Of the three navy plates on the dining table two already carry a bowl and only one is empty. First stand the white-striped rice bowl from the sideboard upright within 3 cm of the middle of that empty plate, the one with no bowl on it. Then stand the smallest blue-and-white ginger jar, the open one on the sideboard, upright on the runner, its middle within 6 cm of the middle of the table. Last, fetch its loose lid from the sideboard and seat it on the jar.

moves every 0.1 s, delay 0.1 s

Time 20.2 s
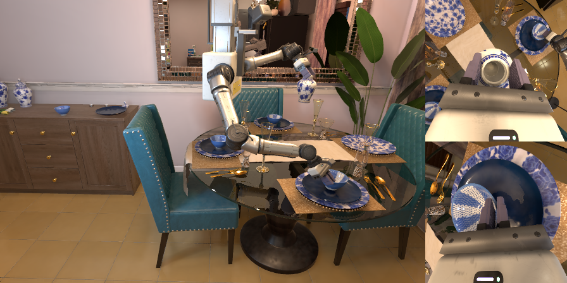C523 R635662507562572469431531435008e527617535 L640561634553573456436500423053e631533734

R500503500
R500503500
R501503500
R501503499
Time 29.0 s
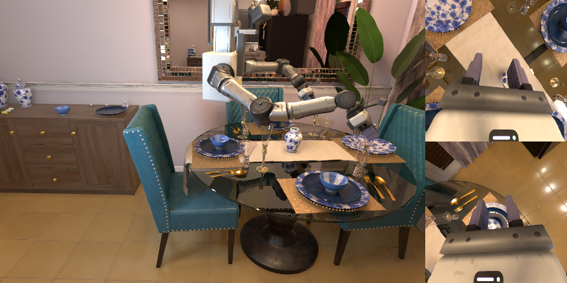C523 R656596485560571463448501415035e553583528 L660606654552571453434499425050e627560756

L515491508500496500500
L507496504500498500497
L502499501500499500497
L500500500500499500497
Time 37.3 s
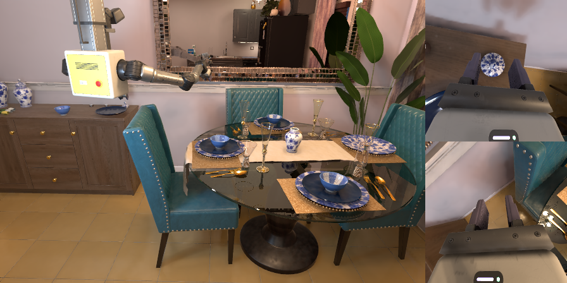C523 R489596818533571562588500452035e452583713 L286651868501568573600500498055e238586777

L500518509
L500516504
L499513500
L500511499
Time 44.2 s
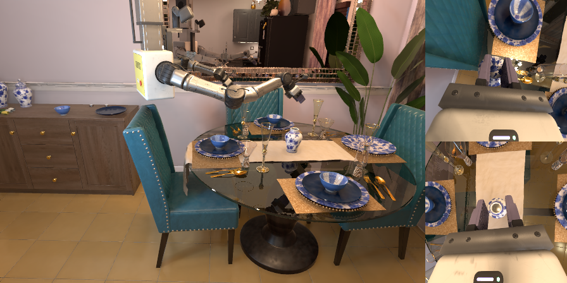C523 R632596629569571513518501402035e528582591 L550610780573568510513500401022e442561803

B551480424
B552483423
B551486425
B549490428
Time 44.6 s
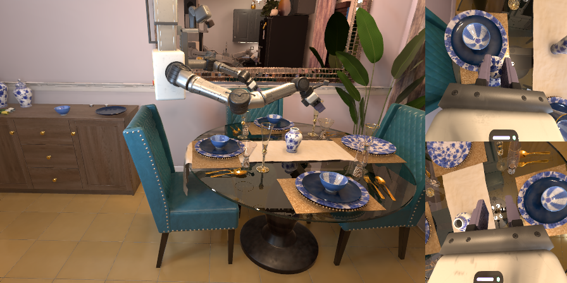C523 R642596578570571497495501400035e531582565 L596610744573568493490500400022e496561791

B546493434
B540496441
B534499450
B526500460
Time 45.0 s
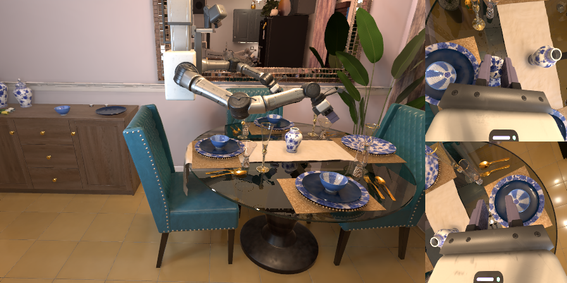C523 R641596540569571484477501403035e529582546 L626610711571568480472500404022e541561775

B519500472
B511501484
hold
hold
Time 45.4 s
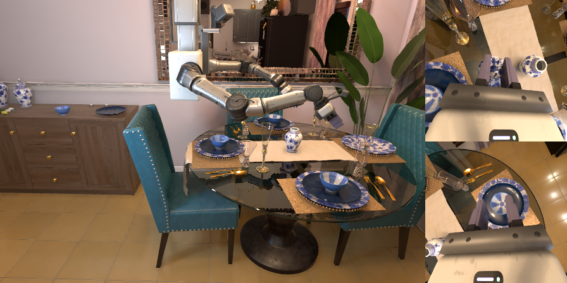C523 R637596519567571477466501406035e527582540 L642610691568568472462500408022e560561766

hold
hold
hold
hold
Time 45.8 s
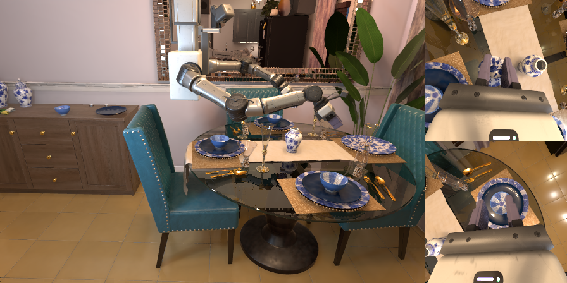C523 R637596519566571477466500406035e527582540 L641610691568568472462500408022e560561766

hold
L496502493500502500500
L491504485500504500500
L486508476500507500500
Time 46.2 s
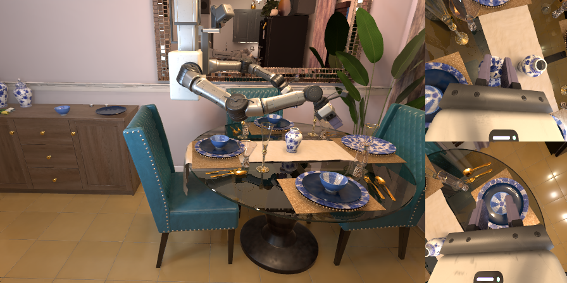C523 R637596519566571477466501406035e527582540 L641610690568568471460500408022e560561766

L481510468500509500500
L477512462500511500500
L475513458500512500500
L475514457500513500500
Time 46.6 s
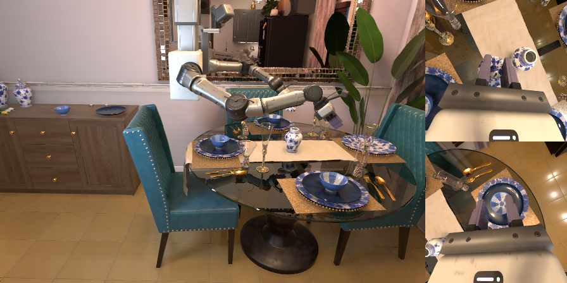C523 R637596519566571477466500406035e527582540 L633614677563568463449500414022e562564762

L475513458499512500500
L477512463499511501500
L481511469500510501500
L487508478500507500500
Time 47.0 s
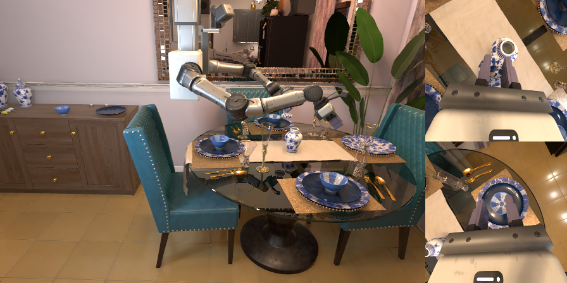C523 R637596519566571477466500406035e527582540 L622620659555568452434500425022e565568754

L492506486500504500500
L496503493
L499501498
hold
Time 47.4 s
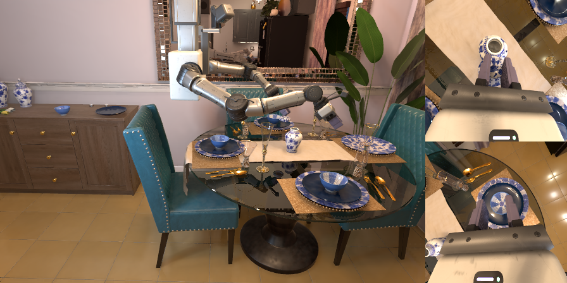C523 R637596519566571477466500406035e527582540 L618623652552568448429500430022e566569749

hold
L504501496
L509502490
L514504484
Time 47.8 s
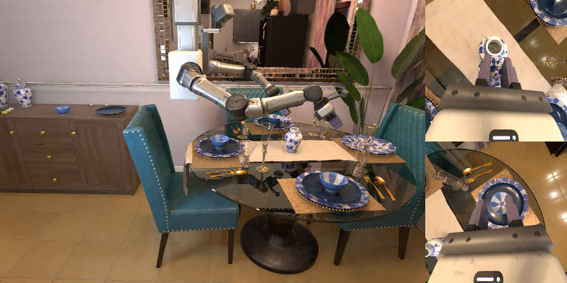C523 R637596519566571477466501406035e527582540 L620623651552568448429500429022e566569748

L518505480
L519506479
L518507480
L515510483
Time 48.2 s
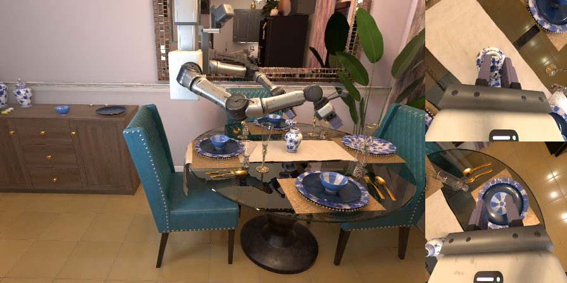C523 R637596519566571477466500406035e527582540 L627626642551568448429500430022e569570738

L511511488
L506511494
L502509498
L500505500
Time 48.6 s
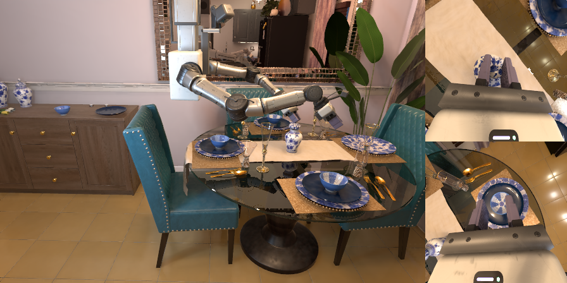C523 R637596519566571477466500406035e527582540 L631630638552568448429500429022e570572729

hold
hold
hold
L500502501
L501503501
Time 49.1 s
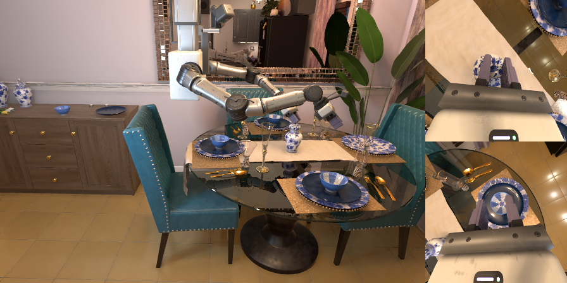C523 R637596519566571477466500406035e527582540 L631631638552568448429500429022e569573729

L501504500
L500503500
L500503500
L500503500
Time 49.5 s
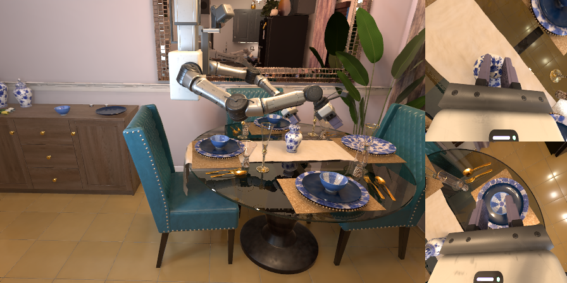C523 R637596519566571477466500406035e527582540 L632633638552568448429500429022e569574729

L500503500
L500503500
L500503500
L500503499
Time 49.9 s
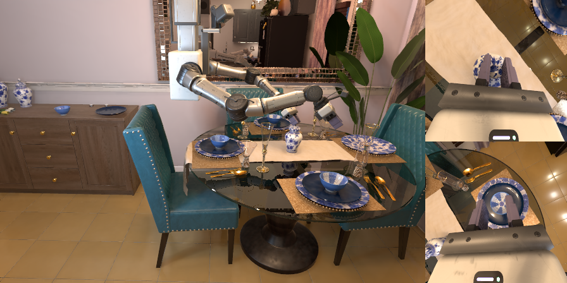C523 R637596519566571477466500406035e527582540 L632634638552568448429500429022e569575729

L500504499
L500504500
L500503500
L500503500
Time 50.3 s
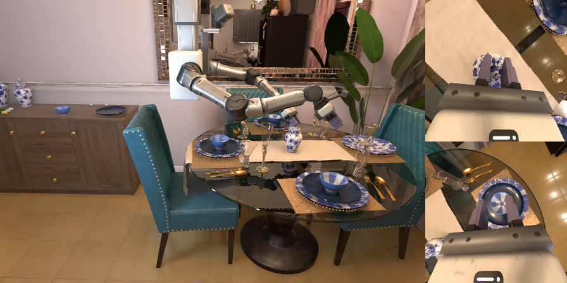C523 R637596519566571477466500406035e527582540 L632636638552568448429500429022e569576728

L500503500
L499505501
L499500500
hold
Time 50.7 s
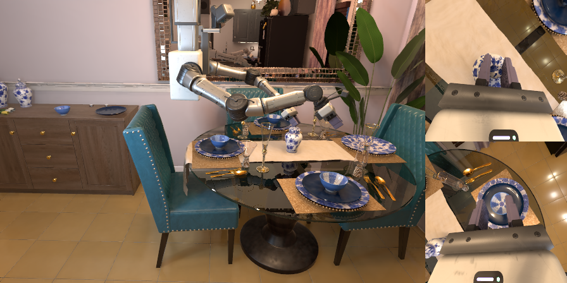C523 R637596519567571477466501406035e527582540 L632636638552568448429500429022e569576728

hold
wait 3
L500500501500500500528
hold
hold
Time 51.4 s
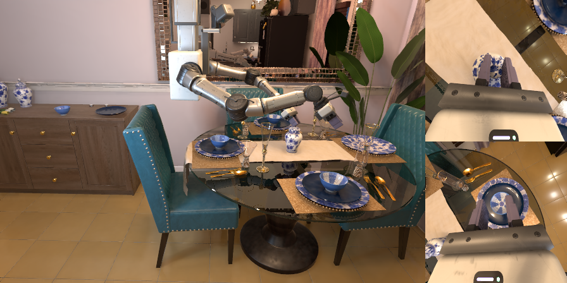C523 R637596519566571477466500406035e527582540 L632636638552568448429500429022e569576728

hold
hold
hold
hold
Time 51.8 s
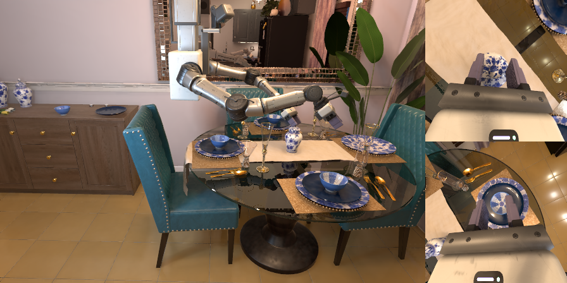C523 R637596519566571477466500406035e527582540 L632636638552568448429500429044e569576728

hold
L500496500
L500489500
L499480500
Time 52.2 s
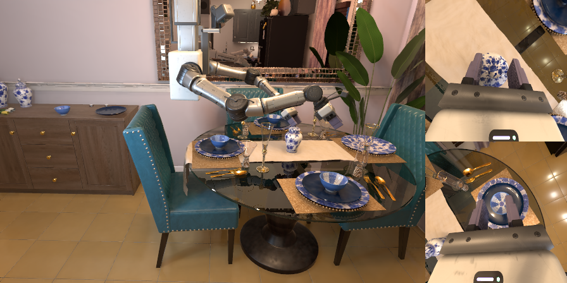C523 R637596519566571477466500406035e527582540 L632635638552568448429500429050e569576728

L498471501
L495465506
L489463512
L485465516
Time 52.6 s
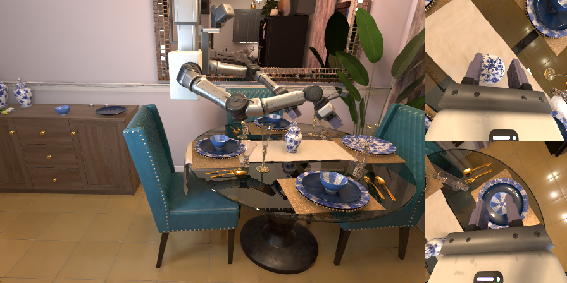C523 R637596519566571477466500406035e527582540 L630624639552568448429500429050e570569732

L485470516
L487478513
L490486509
L494492505
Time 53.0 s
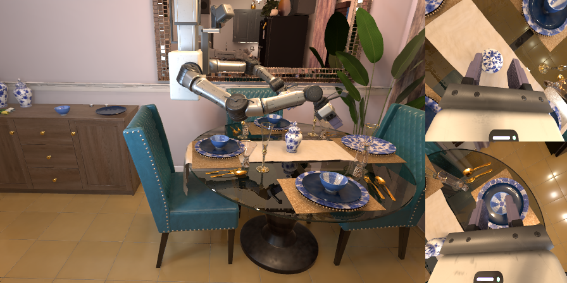C523 R637596519566571477466501406035e527582540 L624610646552568448429500429050e569560743

hold
hold
hold
hold
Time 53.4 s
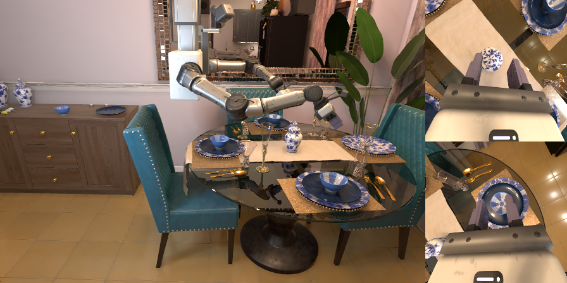C523 R637596519566571477466500406035e527582540 L623608647552568448429500429050e568559745

hold
hold
hold
hold
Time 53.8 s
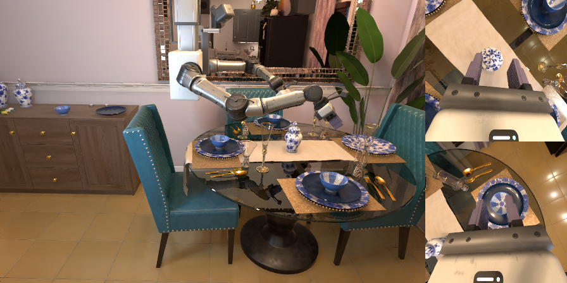C523 R637596519566571477466500406035e527582540 L623609647552568448429500429050e568559745

hold
hold
hold
hold
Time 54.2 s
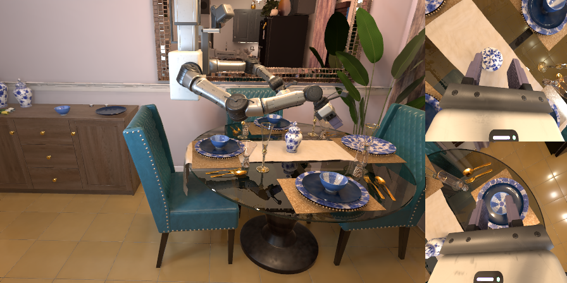C523 R637596519566571477466500406035e527582540 L623609647552568448429500429050e568559745

done
